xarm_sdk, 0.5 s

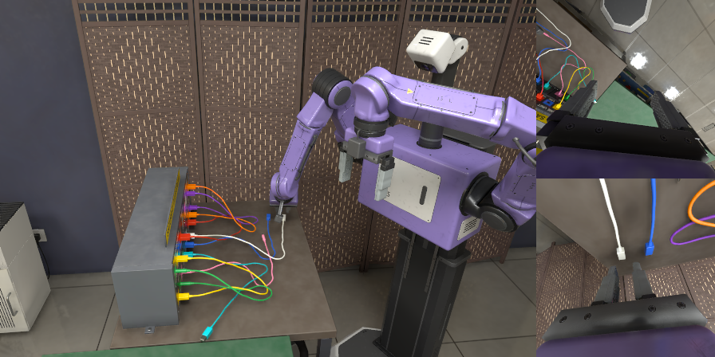R 263 -388 62, -37 -49 -79, 79 -61 0, 27. L 417 75 409, 0 0 -100, 0 100 0, 94. Camera 1051 575 821, -53 -71 -46, -81 59 1
right.set_servo_cartesian([263.4, -387.6, 61.8, 179.9, 38.0, 52.3])
right.set_gripper_position(241)
left.set_servo_cartesian([417.4, 75.2, 409.1, -180.0, 0.0, -180.0])
left.set_gripper_position(850)

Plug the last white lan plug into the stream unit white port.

right.set_servo_cartesian([255.7, -389.6, 54.3, 180.1, 37.8, 50.3])
left.set_servo_cartesian([417.3, 75.3, 409.1, -179.9, 0.0, -180.0])
